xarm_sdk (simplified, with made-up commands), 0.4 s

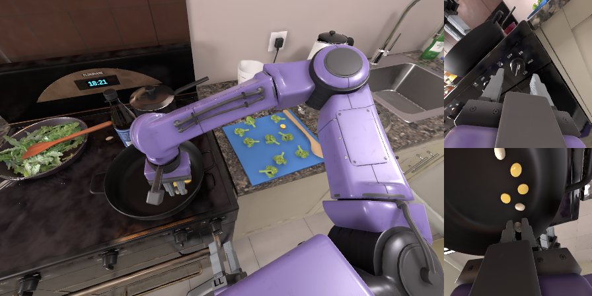R 391 -31 985, -1 -1 -100, -29 -96 1, 17. L 238 -90 848, 99 -17 0, -11 -63 -77, 56. Base. Head -26 50. Camera 120 -33 1445, 58 -28 -77, -44 -90 0
right.set_servo_cartesian([390.9, -30.7, 985.4, 179.6, 0.3, -16.8])
right.set_gripper_position(154)
left.set_servo_cartesian([238.2, -89.5, 847.9, -90.1, -39.9, -99.6])
left.set_gripper_position(507)
base.move(0.0, 0.0, 0.0)
head.move(-25.9, 49.9)

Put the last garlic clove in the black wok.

right.set_servo_cartesian([395.9, -5.9, 938.1, 180.1, 0.3, -16.4])
right.set_gripper_position(290)
left.set_servo_cartesian([238.0, -89.7, 848.1, -90.1, -39.9, -99.7])
base.move(0.1, 0.0, 0.0)
head.move(-25.8, 49.9)
